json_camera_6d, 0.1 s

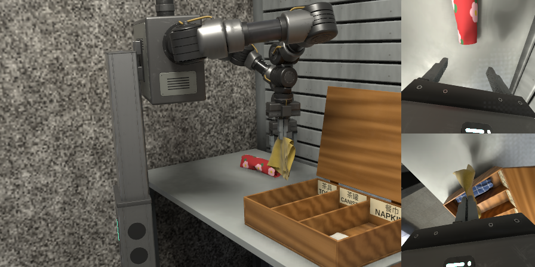R 288 9 1641, 2 98 20, 99 -5 14, 2. L 358 62 2020, 7 97 25, 97 -12 23, 90. Base. Camera 639, -6 -98 -21
{"right": {"position": [0.288, 0.009, 1.641], "rotation": [-0.143, -0.197, 0.970, 0.990, -0.049, 0.136], "gripper": 0.002}, "left": {"position": [0.358, 0.062, 2.020], "rotation": [-0.249, -0.223, 0.943, 0.966, -0.124, 0.225], "gripper": 0.090}, "base": [0.000, 0.000, 0.000]}

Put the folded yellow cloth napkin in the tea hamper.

{"right": {"position": [0.312, 0.013, 1.606], "rotation": [-0.219, -0.177, 0.960, 0.975, -0.067, 0.210], "gripper": 0.000}, "left": {"position": [0.352, 0.061, 2.029], "rotation": [-0.287, -0.213, 0.934, 0.955, -0.138, 0.262], "gripper": 0.090}, "base": [0.000, 0.000, 0.000]}
